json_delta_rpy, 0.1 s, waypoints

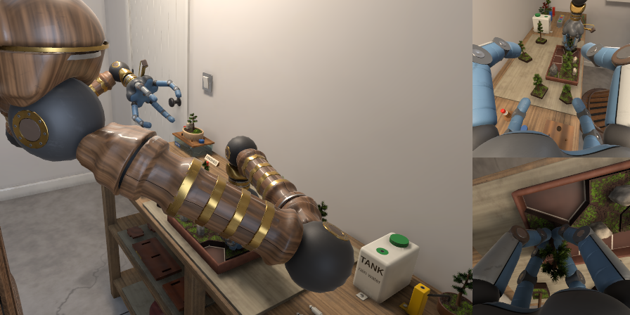R 526 -116 69, 1 2 -100, 85 53 2, 4, tips 0 -13 178, 13 0 179, 0 11 179, -11 0 179. L 538 384 337, 22 -91 -34, -63 -40 67, 131, tips 0 76 179, 76 0 179, 0 -75 179, -76 0 179. Base. Camera -12 -808 690, 56 74 -38, 81 -58 6

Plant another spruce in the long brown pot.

{"right": {"position": {"x": 0.4, "y": 0.6, "z": -5.0}, "rotation": {"roll": 0.0, "pitch": -0.1, "yaw": 0.0}, "grip": 0.00, "thumb": {"thumb_x": 0.0, "thumb_y": 8.0, "thumb_z": -4.6}, "index": {"index_x": -11.9, "index_y": 0.1, "index_z": -6.8}, "middle": {"middle_x": 0.7, "middle_y": -13.7, "middle_z": -7.9}, "ring": {"ring_x": 11.5, "ring_y": 0.0, "ring_z": -6.9}}, "left": {"position": {"x": -0.1, "y": -0.4, "z": 0.1}, "rotation": {"roll": 0.3, "pitch": -0.2, "yaw": -0.1}, "thumb": {"thumb_x": 0.0, "thumb_y": 0.2, "thumb_z": 0.0}, "index": {"index_x": -0.7, "index_y": 0.0, "index_z": 0.8}, "middle": {"middle_x": 0.0, "middle_y": -0.3, "middle_z": 0.0}, "ring": {"ring_x": -0.6, "ring_y": 0.0, "ring_z": 0.0}}, "base": {"forward": -0.2, "left": 0.2, "turn_left": 0.0}}
